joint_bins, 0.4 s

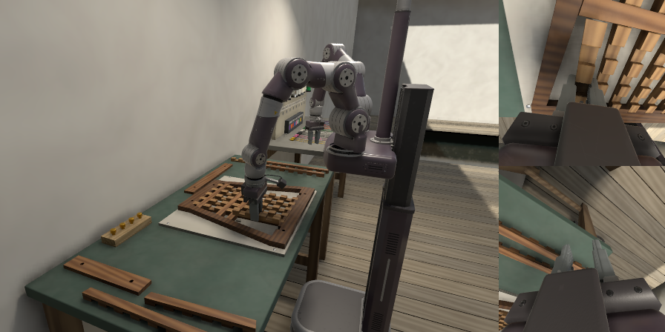R joints 46 24 24 115 0 17 -1, 284 -417 132, 0 0 -100, -70 -71 0, 34. L joints 43 24 49 88 13 23 -56, 312 398 63, 0 -12 -99, 0 -99 12, 21. Torso joints 803. Base. Camera -21 1270 566, 36 -87 -33, -92 -39 1

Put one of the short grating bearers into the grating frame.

128 128 128 128 128 128 128 93 128 130 129 126 129 126 127 0 128 128 128 128
